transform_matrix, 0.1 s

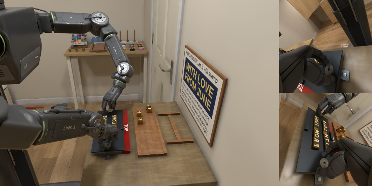R 398 -190 36, 0 2 -100, 50 86 2, 28, tips 13 19 104, 20 60 105, 4 60 105, -8 36 47, -18 35 43. L 405 48 39, -3 -2 -100, 72 69 -3, 31, tips 13 -17 104, 20 -61 105, 5 -61 105, -8 -34 53, -18 -33 47. Base. Camera 462 -766 555, 9 88 -47, 99 -11 0
right matrix: -0.865 0.502 0.000 0.398 0.502 0.865 0.023 -0.190 0.011 0.020 -1.000 0.036; gripper: 0.028; thumb: 0.013 0.019 0.104; index: 0.020 0.060 0.105; middle: 0.004 0.060 0.105; ring: -0.008 0.036 0.047; little: -0.018 0.035 0.043
left matrix: -0.694 0.720 -0.027 0.405 0.720 0.694 -0.015 0.048 0.007 -0.030 -1.000 0.039; gripper: 0.031; thumb: 0.013 -0.017 0.104; index: 0.020 -0.061 0.105; middle: 0.005 -0.061 0.105; ring: -0.008 -0.034 0.053; little: -0.018 -0.033 0.047
base: 0.000 0.000 0.000

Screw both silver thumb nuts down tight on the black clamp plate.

right matrix: -0.983 0.184 0.008 0.402 0.184 0.982 0.032 -0.192 -0.002 0.033 -0.999 0.039; gripper: 0.030; thumb: 0.012 0.018 0.104; index: 0.020 0.061 0.105; middle: 0.005 0.060 0.105; ring: -0.008 0.035 0.050; little: -0.018 0.034 0.046
left matrix: -0.920 0.392 -0.019 0.405 0.392 0.919 -0.033 0.049 0.004 -0.037 -0.999 0.039; gripper: 0.032; thumb: 0.013 -0.018 0.104; ring: -0.008 -0.034 0.055; little: -0.017 -0.033 0.049
